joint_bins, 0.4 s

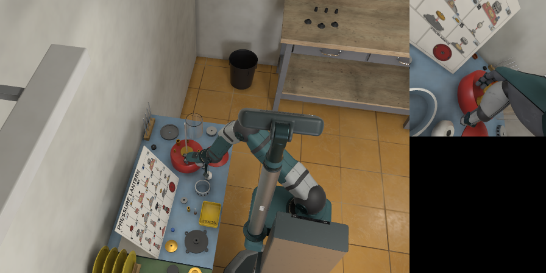R joints -61 57 105 -20 -19, 333 498 91, 20 -5 -98, 24 97 0, 78, tips 15 0 125, 22 92 126, 4 94 125. Torso joints 785. Base. Camera -653 230 1763, 57 13 -81, 21 -98 0

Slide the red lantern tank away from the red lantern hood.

126 132 117 136 128 220 128 128 128 127 129 128 128 128 128 128 128 128 128
